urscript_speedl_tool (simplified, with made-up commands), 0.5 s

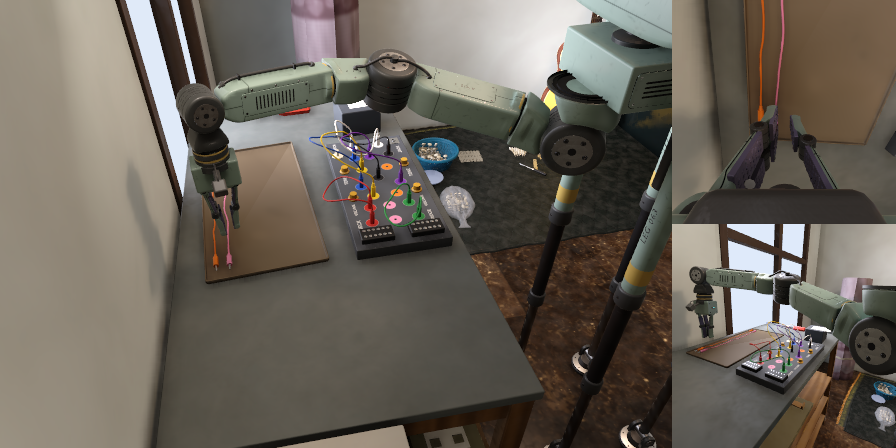R -248 640 813, 2 100 0, 96 -1 30, 15. Base. Camera 728, -3 63 78, 100 5 0

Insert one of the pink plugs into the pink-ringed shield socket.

speedl(in_tool([-0.002, -0.016, 0.041, -0.01, 0.00, 0.12]), a=5)
rq_move(223)
set_base([0.000, 0.000, 0.000])
